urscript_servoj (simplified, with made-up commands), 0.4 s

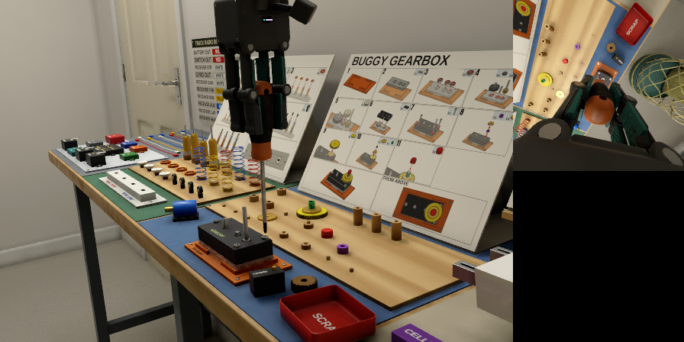R joints 96 42 86 107 -86 -88 -16, 716 -123 201, 0 0 -100, -99 15 0, 30. Torso joints 711. Camera 213 -556 291, 73 64 -24, 65 -76 -6
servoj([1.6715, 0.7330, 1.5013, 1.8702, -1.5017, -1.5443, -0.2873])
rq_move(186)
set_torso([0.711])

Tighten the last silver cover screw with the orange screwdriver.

servoj([1.6603, 0.7334, 1.5181, 1.8693, -1.5037, -1.5555, -1.1336])
rq_move(207)
set_torso([0.709])
